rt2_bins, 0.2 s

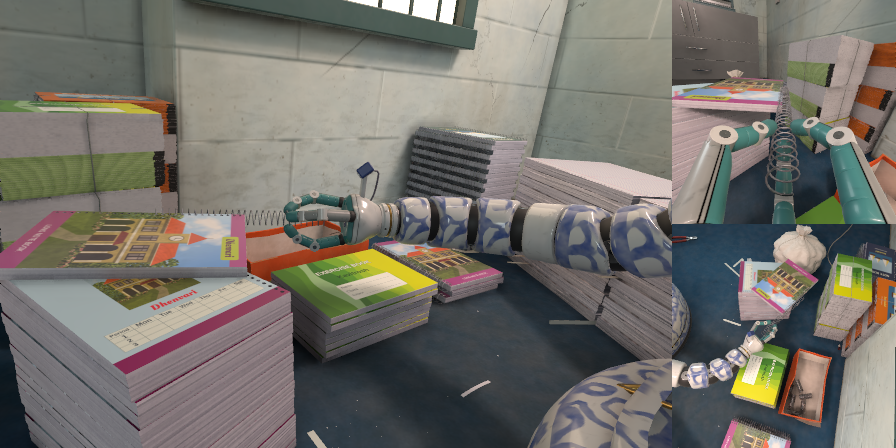R 715 104 244, 44 90 0, 80 -39 -45, 19, tips 0 -17 145, 15 8 146, -16 9 146. Camera 140 490 480, 73 -61 -33, -61 -78 9

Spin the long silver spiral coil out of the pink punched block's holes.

0 128 127 128 94 62 134 248 128 126 128 130 129 129 126 129 129
